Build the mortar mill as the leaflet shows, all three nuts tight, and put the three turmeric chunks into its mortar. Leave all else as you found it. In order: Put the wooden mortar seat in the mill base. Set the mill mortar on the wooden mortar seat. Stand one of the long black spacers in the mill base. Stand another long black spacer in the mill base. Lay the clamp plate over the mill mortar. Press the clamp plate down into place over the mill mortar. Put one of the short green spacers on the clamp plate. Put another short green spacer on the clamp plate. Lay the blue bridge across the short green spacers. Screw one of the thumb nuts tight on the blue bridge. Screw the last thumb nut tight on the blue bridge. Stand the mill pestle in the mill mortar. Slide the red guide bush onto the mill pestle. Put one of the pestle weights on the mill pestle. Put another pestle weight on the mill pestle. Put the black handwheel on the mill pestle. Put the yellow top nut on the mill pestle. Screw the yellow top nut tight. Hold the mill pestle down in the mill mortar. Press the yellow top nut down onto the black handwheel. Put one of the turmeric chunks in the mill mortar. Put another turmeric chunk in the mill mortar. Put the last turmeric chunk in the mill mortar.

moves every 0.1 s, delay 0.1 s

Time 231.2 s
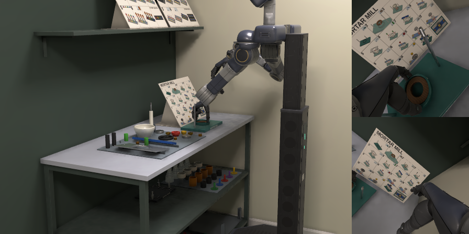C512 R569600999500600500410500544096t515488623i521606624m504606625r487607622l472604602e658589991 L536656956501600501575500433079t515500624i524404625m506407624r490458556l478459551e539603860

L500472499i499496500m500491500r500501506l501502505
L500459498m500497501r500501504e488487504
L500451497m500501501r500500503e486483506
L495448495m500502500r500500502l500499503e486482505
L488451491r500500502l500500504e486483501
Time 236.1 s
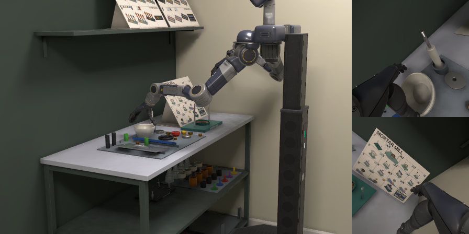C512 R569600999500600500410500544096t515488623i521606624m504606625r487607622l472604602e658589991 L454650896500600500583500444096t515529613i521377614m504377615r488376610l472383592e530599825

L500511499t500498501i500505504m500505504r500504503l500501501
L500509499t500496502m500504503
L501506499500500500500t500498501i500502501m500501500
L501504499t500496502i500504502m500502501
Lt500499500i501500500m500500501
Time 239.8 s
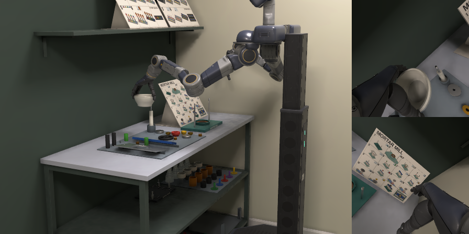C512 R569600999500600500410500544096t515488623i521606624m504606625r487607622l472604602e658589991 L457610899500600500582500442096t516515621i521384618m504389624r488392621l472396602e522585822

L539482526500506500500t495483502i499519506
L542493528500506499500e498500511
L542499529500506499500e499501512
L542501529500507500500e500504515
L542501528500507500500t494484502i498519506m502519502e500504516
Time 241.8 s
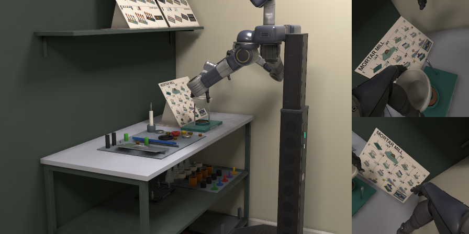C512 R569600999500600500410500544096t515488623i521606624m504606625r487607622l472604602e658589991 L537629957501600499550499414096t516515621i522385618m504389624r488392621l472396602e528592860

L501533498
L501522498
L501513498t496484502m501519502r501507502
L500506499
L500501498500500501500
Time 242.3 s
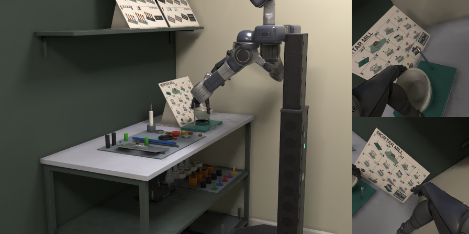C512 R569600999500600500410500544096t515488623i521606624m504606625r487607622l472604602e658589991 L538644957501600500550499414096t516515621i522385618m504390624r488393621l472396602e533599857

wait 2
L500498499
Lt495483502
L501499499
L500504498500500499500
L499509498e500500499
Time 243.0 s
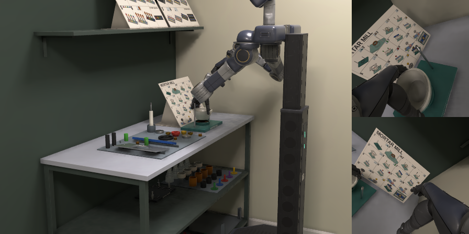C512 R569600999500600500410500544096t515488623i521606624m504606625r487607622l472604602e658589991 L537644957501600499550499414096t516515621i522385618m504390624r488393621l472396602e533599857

L499508498
L500506499
L501504499
L501503499
L500501498
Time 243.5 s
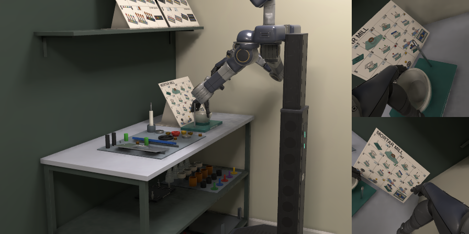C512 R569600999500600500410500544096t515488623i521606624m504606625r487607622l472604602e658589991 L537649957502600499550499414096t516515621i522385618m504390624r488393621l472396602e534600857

Li498520506m502519503r502506501
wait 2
L501501499t497491502i499510504m501510502r500503501
Lt501500500i499500500m499500500r499500500
Lt500501499i500499499m500499499r500498499l500499499
Lt500502498i500498498m500498498r500497499l500496498
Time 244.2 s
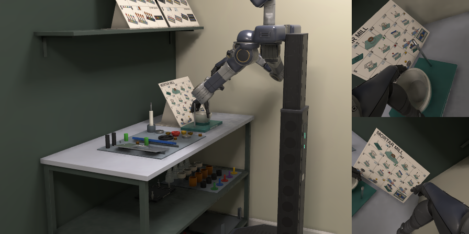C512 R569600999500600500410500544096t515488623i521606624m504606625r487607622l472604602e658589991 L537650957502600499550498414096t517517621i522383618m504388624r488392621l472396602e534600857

Lt500503498i500497498m500497498r501496498
L500499498t500506497i500492494m500489492r500490493l500491493
L500492498t499510494i499492494m500491492r500492494l499487490
L501484498t501508495i499496497m500494494r499493495
L500480499t498504497i500502501r500495497
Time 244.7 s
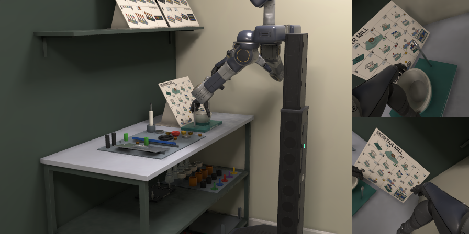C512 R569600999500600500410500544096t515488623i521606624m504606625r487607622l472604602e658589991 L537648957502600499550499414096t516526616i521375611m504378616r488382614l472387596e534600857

L500480499t499500499i500504503l500497497
L501485499i500504503m500501501r500498499
L501490499i500502502e495494502
L500494499
hold
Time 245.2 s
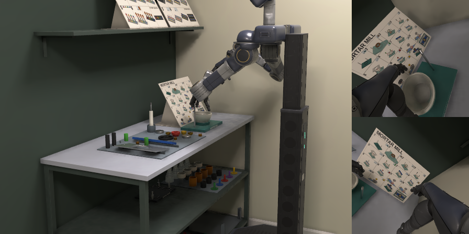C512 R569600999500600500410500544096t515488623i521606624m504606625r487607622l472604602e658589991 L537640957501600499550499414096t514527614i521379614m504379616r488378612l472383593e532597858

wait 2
Lt501500500
Lt501497502i501504503m500502501r500508503l499500500
Lt502493506i502510507m501507505r499541504l501521512
Lt500488508i502511508m502512508r501574480l504558508
Lt498488507i502511507m502512508r502569455l507574481
Lt500492504m501509505r503538451l505553457
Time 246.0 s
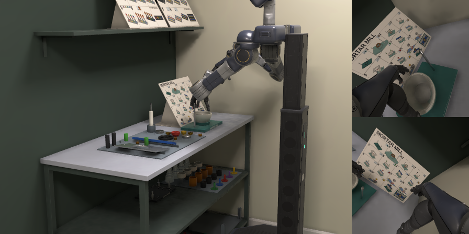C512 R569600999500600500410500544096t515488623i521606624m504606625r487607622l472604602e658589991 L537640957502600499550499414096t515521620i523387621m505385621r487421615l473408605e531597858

Lr501510471l503522462
Lr501501491l501503483
Lr500500498l501500494
hold
Ll500499497
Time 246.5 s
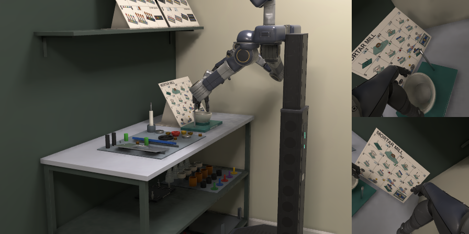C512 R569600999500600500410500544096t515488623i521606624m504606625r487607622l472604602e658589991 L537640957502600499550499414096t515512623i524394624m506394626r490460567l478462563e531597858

hold
hold
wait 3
L500486498t499496501i500504501m500502499
L500471497t499484502i500514502m500510500
L496459493500499500500t500483502i500515501m500511500
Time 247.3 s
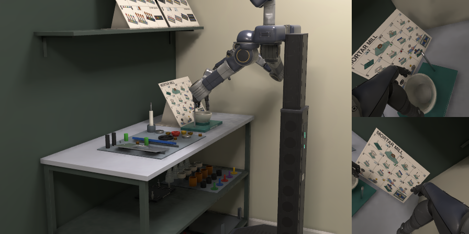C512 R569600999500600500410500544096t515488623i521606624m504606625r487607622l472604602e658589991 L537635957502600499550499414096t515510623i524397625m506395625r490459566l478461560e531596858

L490455486500498500500t500486501i500512500m500512500e487483498
L481463475500495500500t500490500i500509500m500512500e486487486
L473477466500493500500t500489500i500511500m500512500e490495475
L469491460500492500500t500495500m500512500e495503467
L467501458500492500500t500497500i500504500m500505500e499508463
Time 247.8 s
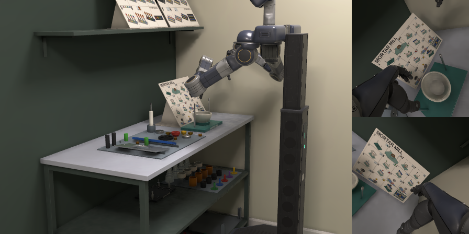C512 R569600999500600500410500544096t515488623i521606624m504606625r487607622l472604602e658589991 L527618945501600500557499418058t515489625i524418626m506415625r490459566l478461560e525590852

L467506458499492500500t500502500e503510463
L467508459499492500500t500494499i499503499m500502499r500500499l501500499e506509464
L467508459500491500500t500499500i500501500m501502500e507508464
L467507458500491500500t500496500i500504500m500503500e509508465
L467507458500492500500t500501500i500499500m500501500e511507468
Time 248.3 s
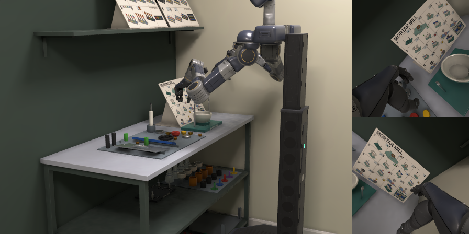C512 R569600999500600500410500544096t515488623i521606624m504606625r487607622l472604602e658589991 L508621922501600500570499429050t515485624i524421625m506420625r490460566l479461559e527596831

L467508458500492500500r500500501e512505470
L467508458499491500500e512504473
L467507459499491501500e512503476
L467507459500492501500e512502478
L467507458500492500500e511502480
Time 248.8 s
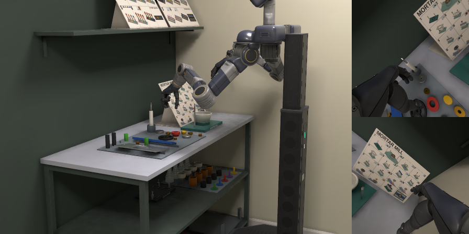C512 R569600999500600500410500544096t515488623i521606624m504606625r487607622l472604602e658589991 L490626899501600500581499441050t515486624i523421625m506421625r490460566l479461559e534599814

L467507458500491500500t500499500e510501483
L467508459500491500500e508499485
L467508459500492501500e507498487
L467507459500492501500e505498489
L467507459500491500500e503497491
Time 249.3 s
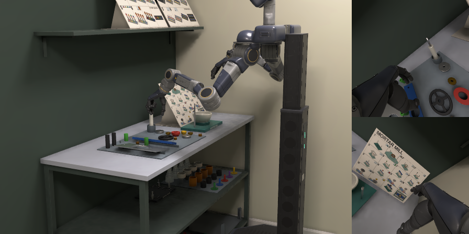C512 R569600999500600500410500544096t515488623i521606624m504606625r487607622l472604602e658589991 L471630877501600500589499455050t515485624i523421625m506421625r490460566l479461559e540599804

L467507458500491500500e501495493
L467506458500492501500e499494494
L468507459499492501500e497494496
L468507460499491501500e494493498
L468507461500492501500e493492499
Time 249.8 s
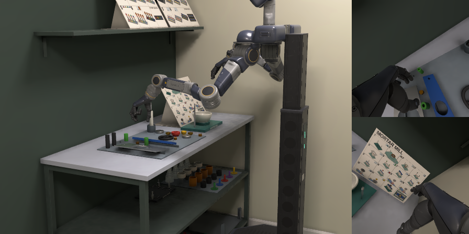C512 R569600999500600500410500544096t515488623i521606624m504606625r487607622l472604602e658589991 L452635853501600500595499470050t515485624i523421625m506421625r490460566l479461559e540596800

L473506465500493501500e492492500
L478504471500494501500
L485503480500495501500
L491501487
L496500493
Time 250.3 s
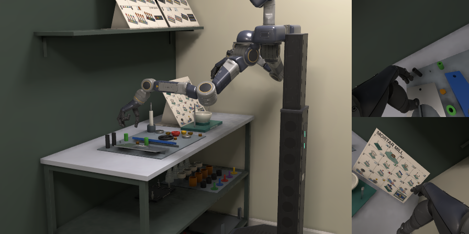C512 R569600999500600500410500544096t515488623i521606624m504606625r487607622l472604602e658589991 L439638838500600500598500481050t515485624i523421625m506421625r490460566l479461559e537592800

L499500498500499500500
L500500500
hold
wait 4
L502499500
hold
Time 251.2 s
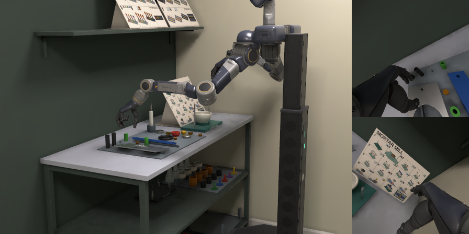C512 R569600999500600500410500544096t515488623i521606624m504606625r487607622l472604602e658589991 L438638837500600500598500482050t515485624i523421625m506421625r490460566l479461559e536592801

hold
hold
B500504497
B501515487
B502530473
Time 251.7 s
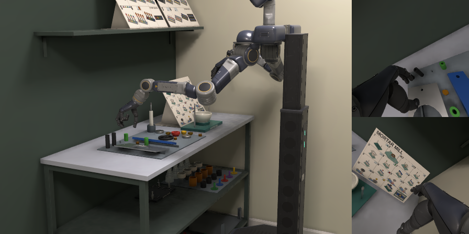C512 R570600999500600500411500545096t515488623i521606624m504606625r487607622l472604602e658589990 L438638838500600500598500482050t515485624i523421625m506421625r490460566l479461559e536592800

B504543463
B504549459
B504547459
B503540465
B502528476
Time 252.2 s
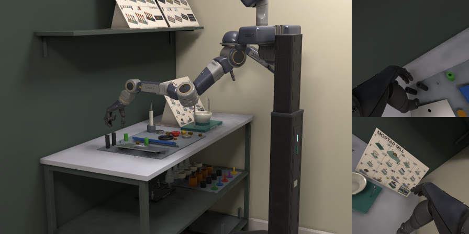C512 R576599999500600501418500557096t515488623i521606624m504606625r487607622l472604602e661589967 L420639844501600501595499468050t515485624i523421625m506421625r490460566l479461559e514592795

B501512489
hold
hold
hold
hold
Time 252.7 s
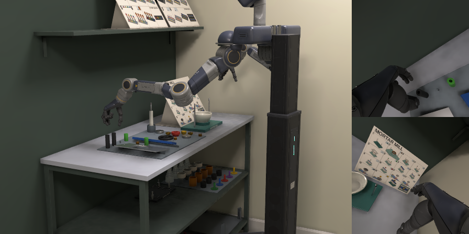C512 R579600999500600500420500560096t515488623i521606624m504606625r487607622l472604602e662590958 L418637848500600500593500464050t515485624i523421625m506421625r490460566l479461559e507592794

hold
hold
hold
hold
L503504502
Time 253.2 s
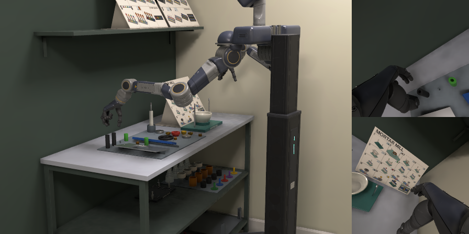C512 R578600998500600500420500560096t515488623i521606624m504606625r487607622l472604602e662589959 L418638847501600500594499465050t515485624i523421625m506421625r490460566l479461559e507592794

L503509502500500501500
L502510501
L501506499
L501503499
L501502499
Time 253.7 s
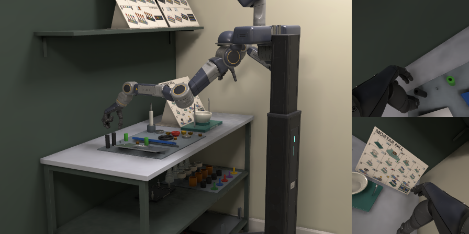C512 R579600998500600500420500560096t515488623i521606624m504606625r487607622l472604602e662589959 L418642848500600500594500465050t515485624i523421625m506421625r490460566l479461559e508594794

hold
hold
hold
L501504499t500496500i500504500m500504500
L500509499t500495500i500505500
L500512499t500495500m500504500
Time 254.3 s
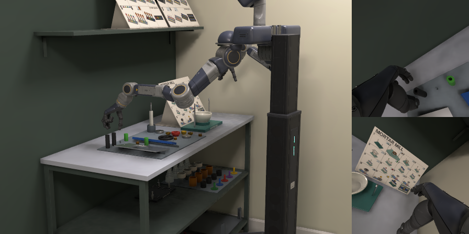C512 R579600998500600500420500560096t515488623i521606624m504606625r487607622l472604602e662589959 L418643848500600500594500465048t515485624i523421625m506422625r490460566l479461559e508594795

L500512499t500496500i500505500m500504500
L501510499t500496500i500505500m500504500
L501508499t500496500i500505500m500504500
L501505499t500496500i500505500m500504500
L501503500t500496500i500505500m500504500
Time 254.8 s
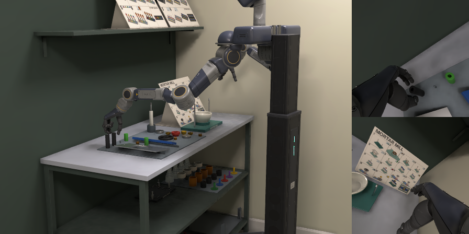C512 R579600998500600500420500560096t515488623i521606624m504606625r487607622l472604602e662589959 L418649847500600500594500465034t515478625i523430625m506429625r490460566l479461559e509596796

L501501500t500496500i500505500m500504500
Lt500495500i500505500m500504500
Lt500495500i500505500m500504500
Lt500495500i500505500m500504500
Lt499495500i500505500m500504500
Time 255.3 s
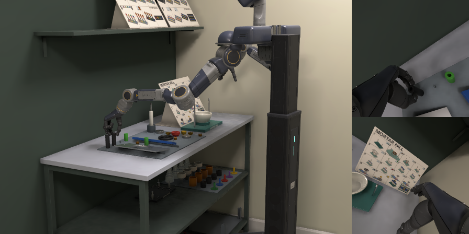C512 R579600998500600500420500560096t515488623i521606624m504606625r487607622l472604602e662589959 L418650847500600500594500465021t516471625i523437625m506435625r490460566l479461559e509596796

Lt499497500i500503500m500504500
Lt500500499i500500499m500504501
Lt501495498i500503499m500501499
Lt501487496i499506498m500503498r500500498l500500499
Lt501484496i499507498m500503497r500500497l500500497
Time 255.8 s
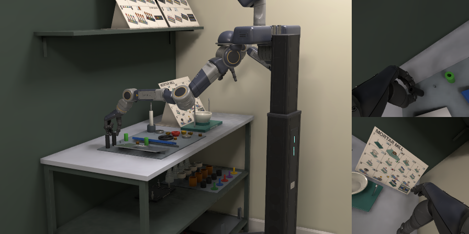C512 R579600998500600500420500560096t515488623i521606624m504606625r487607622l472604602e662589959 L418650847500600500594500465016t515470624i524440625m506439626r490460566l479461559e509596796

L501497499t501486497m500505498
L501489499t502488497r500500497
L502479501500501500500r500500497l501499498
L510473509499502500500l501499498e496492494
L520472518500504500500r500500497l501499498
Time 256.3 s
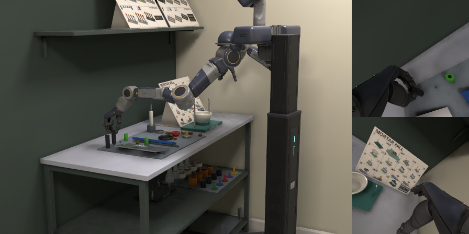C512 R579600998500600500420500560096t515488623i521606624m504606625r487607622l472604602e662589959 L418646848500600500593500464013t515467624i524441625m506438625r490460562l479460556e509596796

L529479527500506500500t501488496i498507498m500506497l500500498
L535486534500507499500t501486496i498508498m500507497r500499497l500500498
L537489536500508499500t502484495m500508497l500500498
L537490537500508500500i498509497r500499498l500499498e500503505
L537490536500508500500r500499498e498501506
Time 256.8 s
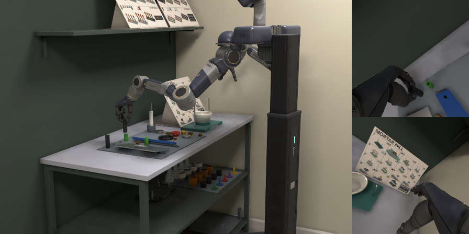C512 R579600998500600500420500560096t515488623i521606624m504606625r487607622l472604602e662589959 L434635863500600500589500454013t515467624i524441626m506438625r490459558l479460553e510597795

L537489536500508500500e497501510
L537490535500508500500e496501512
L537490536500508499500r499499499l500499499e495500514
L537490536500508499500e493499517
L537490536500508500500t502486495i499507497m500507497r500499499e492498518
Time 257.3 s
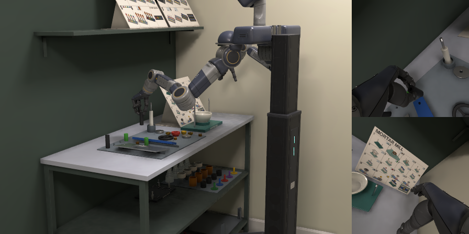C512 R579600998500600500420500560096t515488623i521606624m504606625r487607622l472604602e662589959 L454630884499600500581500441013t515467624i523441625m506438625r490458556l478458551e509598800

L537489535500508500500t501489497i499506498m500506498e492497520
L537489535500508500500e492496523
L536489535501507500500e491495525
L536490535501507500500e491494527
L537490536500508500500
